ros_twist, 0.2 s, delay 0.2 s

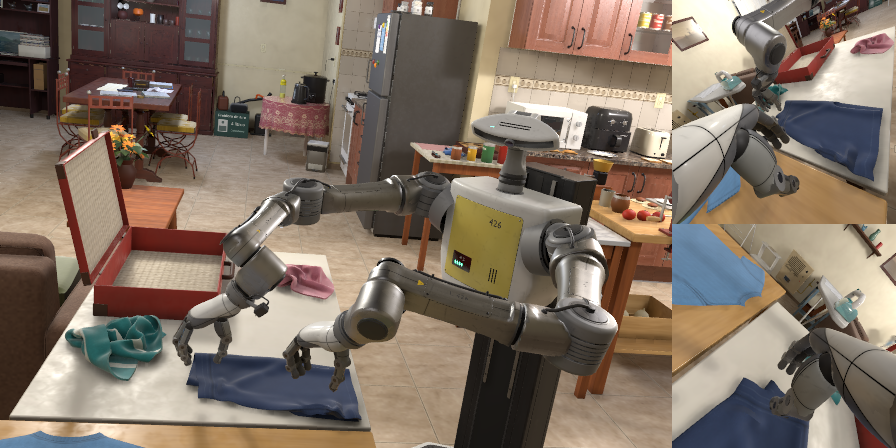R 808 -109 76, -1 -9 -100, 90 -44 3, 44, tips 14 21 134, 25 80 135, 6 82 135, -11 81 131. L 697 154 151, -13 -15 -98, -36 93 -10, 52, tips 13 -17 134, 25 -85 136, 7 -85 136, -12 -86 132. Base. Camera 1338 996 762, -58 -76 -29, -81 57 11

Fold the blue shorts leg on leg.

right_twist: {linear: {x: 0.016, y: 0.045, z: -0.090}, angular: {x: -0.05, y: 0.03, z: 0.07}}
right_gripper: {position: 0.037}
right_thumb: {thumb_x: 0.003, thumb_y: 0.032, thumb_z: -0.002}
right_index: {index_x: 0.000, index_y: -0.011, index_z: 0.000}
right_middle: {middle_x: 0.000, middle_y: 0.002, middle_z: 0.000}
right_ring: {ring_x: 0.000, ring_y: 0.000, ring_z: 0.000}
left_twist: {linear: {x: 0.000, y: 0.000, z: 0.000}, angular: {x: 0.00, y: 0.00, z: 0.00}}
left_gripper: {position: 0.053}
left_thumb: {thumb_x: 0.000, thumb_y: 0.000, thumb_z: 0.000}
left_index: {index_x: 0.000, index_y: 0.000, index_z: 0.000}
left_middle: {middle_x: 0.000, middle_y: 0.000, middle_z: 0.000}
left_ring: {ring_x: 0.000, ring_y: 0.000, ring_z: 0.000}
cmd_vel: {linear: {x: 0.000, y: 0.000}, angular: {z: 0.00}}
